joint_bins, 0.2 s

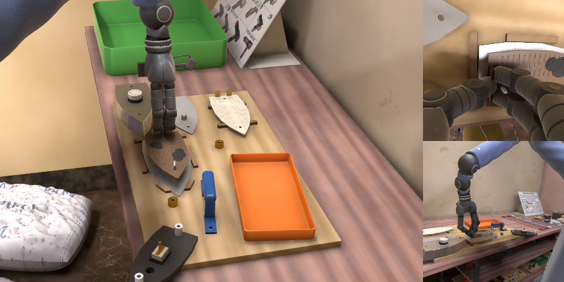R joints 132 7 -127 116 -59 30 -72, 614 -10 68, -4 -22 -97, -15 -96 23, 0, tips 0 -8 176, 15 8 178, -15 8 178. Torso joints 547. Base. Camera 220 -1218 830, 34 78 -53, 93 -38 3

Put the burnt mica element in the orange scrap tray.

129 128 129 128 127 129 127 0 128 128 128 128 128 128 128 128 128 128 128 128 128
